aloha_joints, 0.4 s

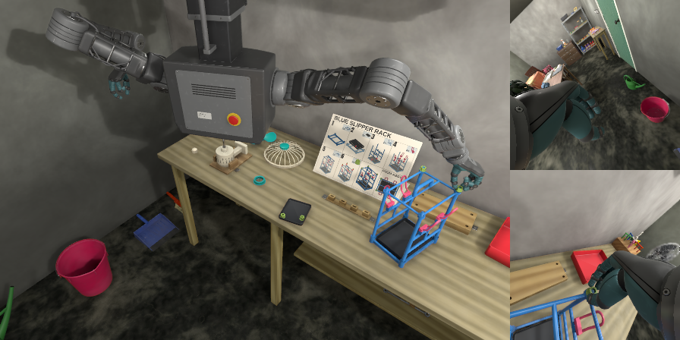R joints 53 137 -104 100 -112 23 -109, 42 -821 299, 0 0 -100, 16 -99 0, 14, tips 15 32 124, 24 60 126, 7 63 125, -10 40 66. L joints 43 144 -54 140 108 -101 166, 113 522 453, -1 1 -100, 95 -30 -1, 26, tips 15 -26 124, 24 -68 126, 6 -67 125, -10 -40 66. Torso joints 516. Base. Camera -968 -420 1078, 74 25 -63, 29 -96 -3
[0.743, 2.519, -0.944, 2.448, 1.880, -1.760, 2.895, 0.28, 0.015, -0.026, 0.124, 0.024, -0.068, 0.126, 0.006, -0.067, 0.125, -0.010, -0.040, 0.066, 0.921, 2.397, -1.819, 1.743, -1.961, 0.400, -1.898, 0.15, 0.015, 0.032, 0.124, 0.024, 0.060, 0.126, 0.007, 0.063, 0.125, -0.010, 0.040, 0.066, 0.516, 0.000, 0.000, 0.000]

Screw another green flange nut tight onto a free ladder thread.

[0.744, 2.519, -0.942, 2.448, 1.882, -1.762, 2.894, 0.28, 0.015, -0.025, 0.124, 0.024, -0.068, 0.126, 0.006, -0.068, 0.125, -0.010, -0.041, 0.065, 0.962, 2.292, -1.716, 1.730, -2.014, 0.948, -1.303, 0.00, 0.016, 0.040, 0.122, 0.023, 0.056, 0.124, 0.006, 0.057, 0.124, -0.010, 0.040, 0.063, 0.515, 0.000, 0.000, 0.000]
